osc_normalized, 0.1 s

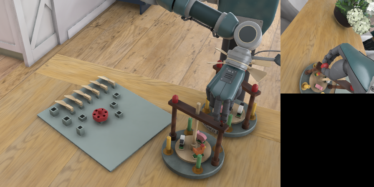R 562 64 220, 1 0 -100, 97 -24 1, 11, tips 15 33 124, 23 58 125, 7 60 125, -10 42 56, -22 42 51. Base. Camera 1322 144 869, -72 -32 -62, -40 92 0

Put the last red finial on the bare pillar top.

[0.006, 0.001, -0.008, -0.020, 0.014, 0.000, 1.00, 0.000, 0.000, 0.000, 0.000, 0.000, 0.000, 0.000, 0.000, 0.000, 0.000, 0.000, 0.000, 0.000, 0.000, 0.000, 0.000, 0.000, 0.000]
